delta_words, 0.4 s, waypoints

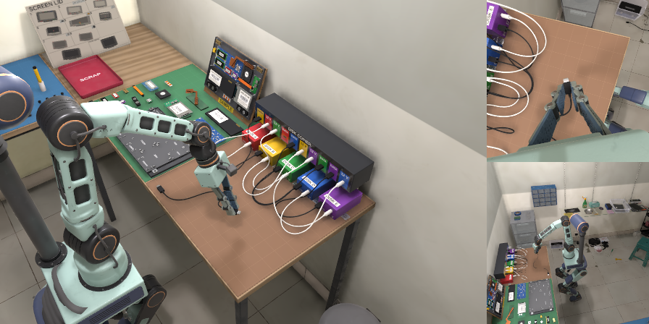R -49 981 831, 32 94 -13, -37 0 -93, 16. Base. Camera 1082, -1 69 72, 100 1 0

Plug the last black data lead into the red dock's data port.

R left 9 up 18 away 145 ccw 21 close 15
